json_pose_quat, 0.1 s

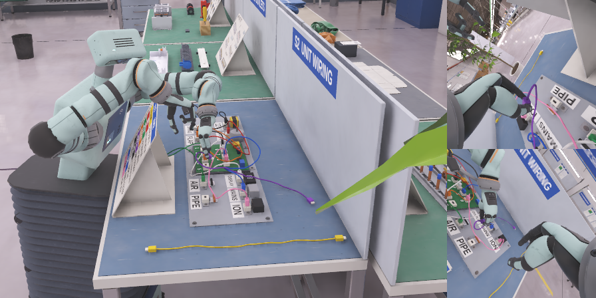R 473 -303 1099, 7 -1 -100, 87 50 6, 19, tips 13 17 105, 13 61 105, 5 36 62. L 507 -156 955, 14 -9 -99, -11 99 -11, 5, tips 12 -27 104, 13 -52 105, 6 -38 53. Base. Camera 824 -1625 1660, -16 89 -42, 99 17 -2
{"right": {"position": [0.473, -0.303, 1.099], "rotation": [0.031, 0.500, 0.865, 0.014], "gripper": 0.019, "thumb": [0.013, 0.017, 0.105], "index": [0.013, 0.061, 0.105], "middle": [0.005, 0.036, 0.062]}, "left": {"position": [0.507, -0.156, 0.955], "rotation": [0.070, -0.059, 0.995, -0.049], "gripper": 0.005, "thumb": [0.012, -0.027, 0.104], "index": [0.013, -0.052, 0.105], "middle": [0.006, -0.038, 0.053]}, "base": [0.000, 0.000, 0.000]}

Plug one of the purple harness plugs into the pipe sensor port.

{"right": {"middle": [0.005, 0.037, 0.062]}, "left": {"position": [0.478, -0.189, 0.916], "rotation": [0.037, -0.085, 0.995, -0.019], "gripper": 0.000, "thumb": [0.013, -0.038, 0.101], "index": [0.015, -0.042, 0.102]}}
